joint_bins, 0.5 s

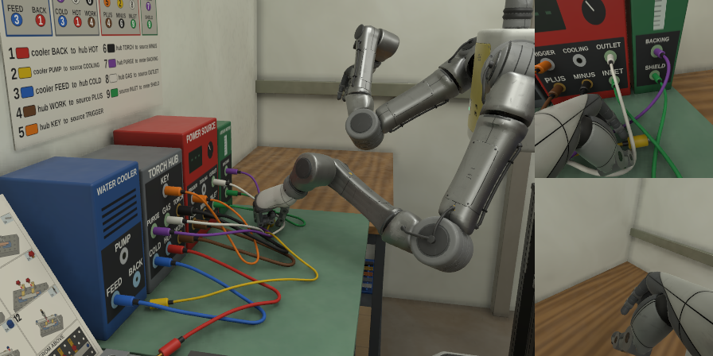R joints 57 -5 49 131 -42 -116 6, 505 -442 293, 37 21 -91, 43 -90 -3, 18, tips 15 27 134, 16 75 136, 7 47 80, -11 43 71. L joints 17 23 -29 110 15 -68 63, 626 131 20, 7 -46 -88, -98 -19 2, 10, tips 16 -32 134, 16 -70 135, 7 -47 80, -11 -43 71. Torso joints 740. Base. Camera 330 1410 507, 22 -94 -27, -97 -23 0

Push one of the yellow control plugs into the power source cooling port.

128 128 128 128 128 128 128 43 128 128 128 128 128 128 128 128 128 128 128 128 135 134 128 120 152 140 112 74 127 131 128 128 125 128 128 128 128 128 128 128 128 128 128 128
